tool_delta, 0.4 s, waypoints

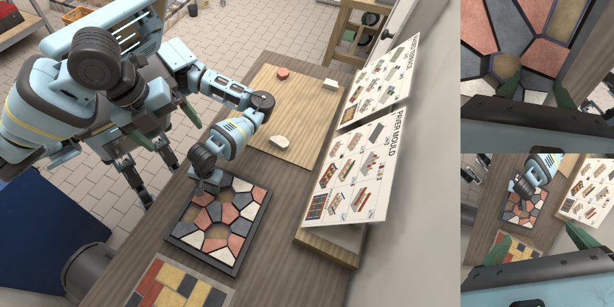R -129 431 342, 36 93 4, 90 -36 23, 110. L -95 868 433, 0 100 0, -94 0 34, 64. Base. Camera 927, -1 83 56, 100 1 0

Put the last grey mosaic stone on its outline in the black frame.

R500500500 L500500503500500500490 B500500500
